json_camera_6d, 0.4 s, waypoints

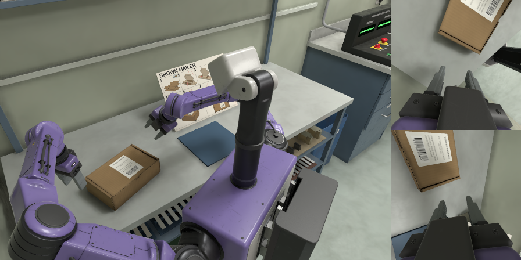R -167 3 1098, -50 41 76, -64 -77 -1, 50. L -393 170 899, 9 72 69, 93 18 -31, 50. Base. Camera 856, -1 -79 -61
{"right": {"position": [-0.167, 0.003, 1.098], "rotation": [-0.584, 0.494, -0.644, -0.641, -0.768, -0.008], "gripper": 0.050}, "left": {"position": [-0.393, 0.170, 0.899], "rotation": [0.348, -0.672, 0.653, 0.933, 0.181, -0.311], "gripper": 0.050}, "base": [0.000, 0.000, 0.000]}

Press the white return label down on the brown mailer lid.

{"done": true}
